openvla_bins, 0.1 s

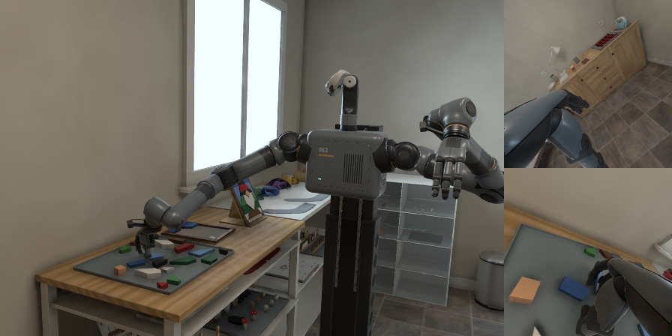R -390 316 1541, -3 99 15, -47 -15 87, 20, tips 17 21 107, 26 71 109, 6 44 75, -13 40 67. L 490 53 1097, -3 99 15, 47 -12 87, 96, tips 17 13 122, 29 -106 123, 6 -107 125, -18 -107 121. Base. Camera 603, 3 -99 -15

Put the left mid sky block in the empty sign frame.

128 128 128 128 129 129 54 128 128 128 128 128 128 128 128 128 128 128 128 128 128 128 128 128 128 255 128 128 128 128 128 128 128 128 128 128 128 128 128 128 128
